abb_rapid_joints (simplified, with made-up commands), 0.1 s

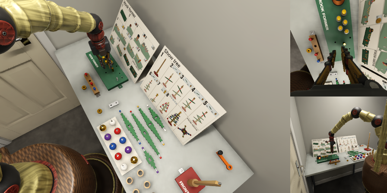R joints -28 24 32 76 0 47 137, 600 306 120, 1 0 -100, 95 -32 1, 20. Torso joints 244. Base. Camera 350 -272 877, 32 33 -89, 73 -69 1
MoveAbsJ [-28.2,24.1,32.4,75.6,-0.2,46.6,137.1], v10, fine, tool0;
g_MoveTo 19.6;
Set_torso [243.7];
Set_base [0.0,0.0,0.0];

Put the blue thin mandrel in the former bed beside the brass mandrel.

MoveAbsJ [-29.6,17.0,35.3,83.4,-0.1,43.9,142.4], v400, fine, tool0;
g_MoveTo 28.3;
Set_base [-0.1,-0.2,0.0];
